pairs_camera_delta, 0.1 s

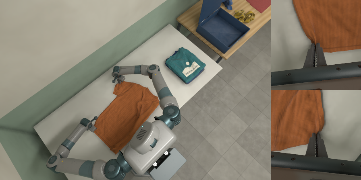R -162 -81 1748, 0 35 94, -84 -50 19, 3. L -394 353 1589, 1 34 94, 76 61 -23, 5. Base. Camera 2425, -1 -35 -94

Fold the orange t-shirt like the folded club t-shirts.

R: position x=+0 y=+0 z=+2 rotation rx=-0.1 ry=+0.3 rz=-0.1 grip=-3 | L: position x=+0 y=+1 z=+2 rotation rx=-0.2 ry=+0.1 rz=-0.1 grip=+1 | base forward=+0 left=+0 turn_left=+0.0
